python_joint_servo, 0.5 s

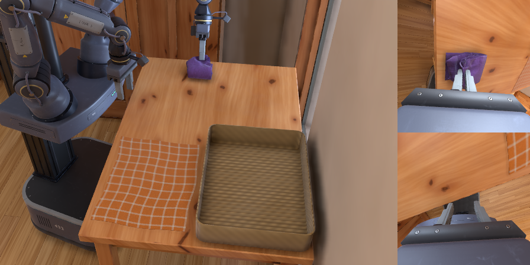R joints -31 16 4 120 -21 57 50, 316 -68 873, 0 0 -100, -2 -100 0, 50. L joints 22 20 8 101 4 53 0, 461 262 854, 14 -41 -90, 29 -86 43, 6. Torso joints 392. Base. Camera 980 -1068 1742, -27 69 -67, 93 38 1
right.servo_j([-0.545, 0.283, 0.073, 2.097, -0.363, 0.996, 0.866])
right.gripper.move(0.050)
left.servo_j([0.378, 0.349, 0.134, 1.763, 0.073, 0.917, 0.006])
left.gripper.move(0.006)
torso.move(0.392)
base.move(0.000, 0.000, 0.000)

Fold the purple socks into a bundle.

right.servo_j([-0.546, 0.284, 0.072, 2.098, -0.364, 0.996, 0.867])
left.servo_j([0.465, 0.367, 0.141, 1.766, 0.140, 0.913, -0.125])
left.gripper.move(0.035)
